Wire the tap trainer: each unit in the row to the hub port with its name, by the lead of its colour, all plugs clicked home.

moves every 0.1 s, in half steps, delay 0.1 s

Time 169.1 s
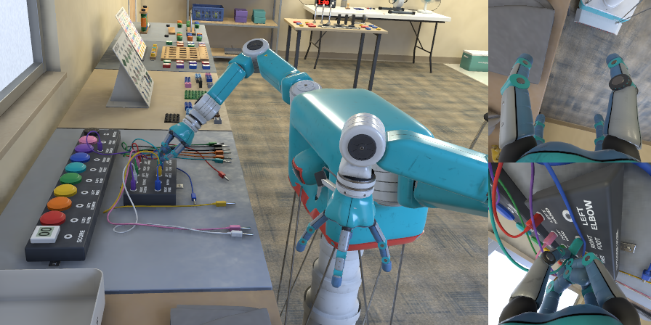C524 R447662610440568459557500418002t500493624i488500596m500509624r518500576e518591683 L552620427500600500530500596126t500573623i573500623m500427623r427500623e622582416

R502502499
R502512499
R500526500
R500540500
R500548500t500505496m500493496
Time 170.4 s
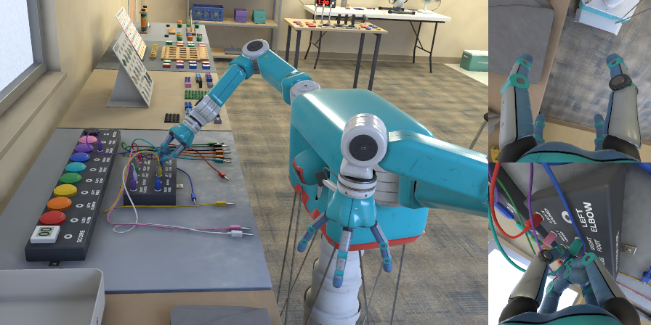C524 R447662610439567458557501418003t500492622i488500596m500509623r518500576e518592683 L552620427500600500530500596126t500573623i573500623m500427623r427500623e622582416

Rt500497499m500507500
Rt500485501m500509500
Rm500509500
Rt500485501m500510500
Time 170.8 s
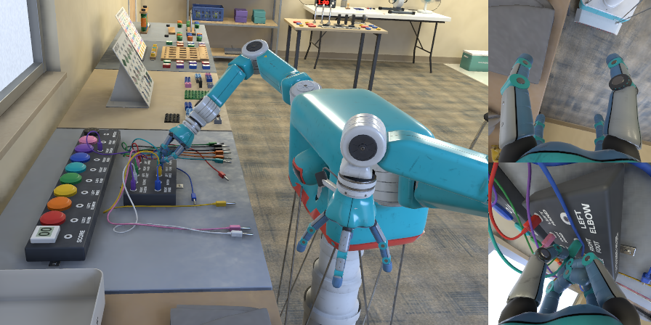C524 R447664610440568458557500418015t500484622i488500596m500513622r518500576e518592683 L552620427500600500530500596126t500573623i573500623m500427623r427500623e622582416

Rt500487499m500504500
Rt500497498m500499501
Rt500505497m500497501
Rt500509496
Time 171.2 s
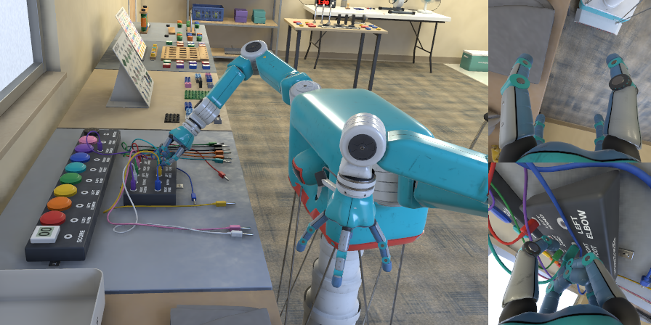C524 R447665610440568458557500418032t500473621i488500596m500518623r518500576e517593683 L552620427500600500530500595126t500573623i573500623m500427623r427500623e622582416

Rt500508496
hold
Rm500499500
Rt500501499
hold
R502494499502498499500
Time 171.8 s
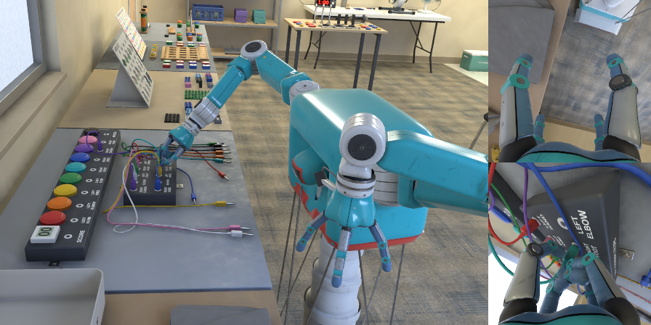C524 R447665610440568458557500418020t500482617i488500596m500515623r518500576e517593683 L552620427500600500530500595126t500573623i573500623m500427623r427500623e622582416

R502482490507494489500
R503472482511492482500
R504488483508492488500
R503514495
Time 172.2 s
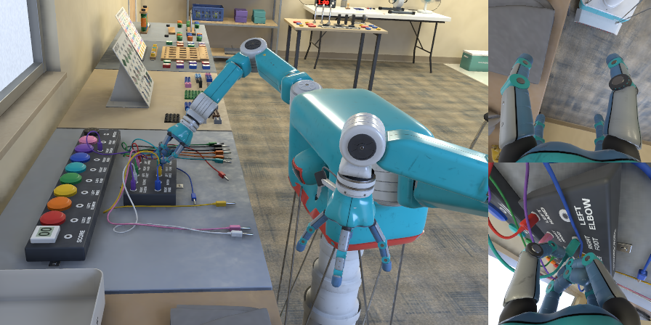C524 R447662608446574460560500420019t500482616i488500596m500515623r518500576e516590681 L552620427500600500530500596126t500573623i573500623m500427623r427500623e622582416

R501526502
R503532500t500501498e485508495
R503538500t500500496
R507542502500504494500t500499497
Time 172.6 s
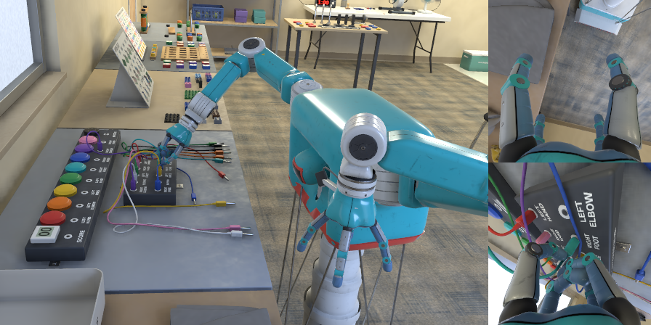C524 R447663607446574460561501421016t500485612i488500596m500515623r518500576e514590680 L552620427500600500530500596126t500573623i573500623m500427623r427500623e622582416

R514538504500514494500t500499498
R513522500497524497500t500498503
R511504504499532498500t500499505
R512502505500534500500
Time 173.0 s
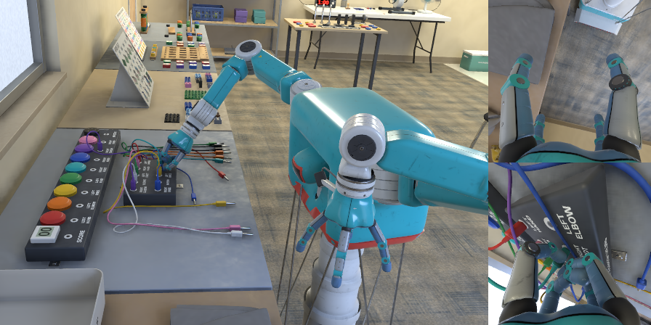C524 R448668608445575464554500416017t500484608i488500596m500515622r518500576e512593680 L552620427500600500530500596126t500573623i573500623m500427623r427500623e622581416

R512502505500534500500
R514502507500530500500t500500502
R519502507500520500500
R524498503
